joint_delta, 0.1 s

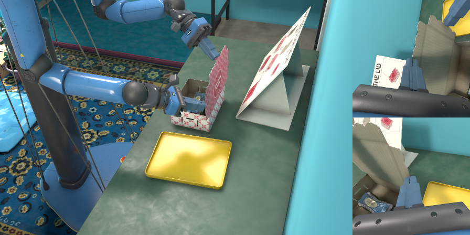R joints 0 -10 97 47 -34 126, 546 -121 148, 80 42 -42, 46 -89 0, 0. L joints -15 -2 111 21 -52 82, 562 17 255, 72 -49 -49, -54 6 -84, 0. Torso joints 778. Base. Camera 764 -1058 956, -23 71 -66, 96 26 -5

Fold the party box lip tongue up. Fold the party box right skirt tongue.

R494498502488510515518 L499496499501513493518 B500500500
